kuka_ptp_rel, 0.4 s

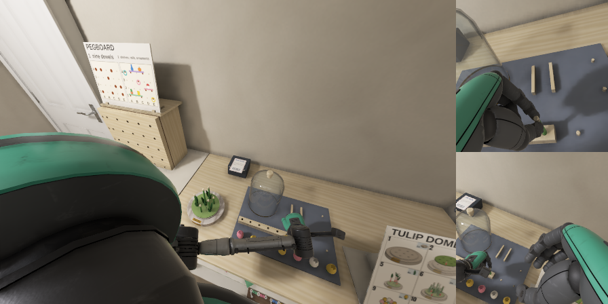R joints 54 65 -34 118 -87 74 -151, 420 -161 480, -18 38 -91, 91 42 -1, 30, tips 15 24 125, 21 69 126, 4 70 125, -12 70 122, -28 72 109. L joints 13 10 -46 89 -22 -71 97, 466 32 86, 22 -25 -94, -77 -64 -1, 0, tips 15 -39 124, 16 -56 125, 6 -44 69, -10 -40 61, -21 -40 56. Torso joints 424. Base. Head 42 38. Camera 66 58 716, 58 53 -62, 67 -74 0

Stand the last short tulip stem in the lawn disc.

R: PTP_REL {A1 -0.08, A2 -0.01, A3 -0.05, A4 0.00, A5 -0.08, A6 -0.08, A7 -0.02}
R: GRIP(30.0)
L: PTP_REL {A1 1.32, A2 1.50, A3 -1.05, A4 3.61, A5 2.13, A6 -3.50, A7 -0.48}
L: SET_thumb({thumb_x 0.0, thumb_y 2.5, thumb_z 1.0})
L: SET_index({index_x -0.5, index_y -1.5, index_z 1.0})
L: SET_middle({middle_x 0.1, middle_y -0.2, middle_z -3.9})
L: SET_ring({ring_x 0.0, ring_y -0.4, ring_z -1.5})
L: SET_little({little_x -0.3, little_y -1.1, little_z -2.2})
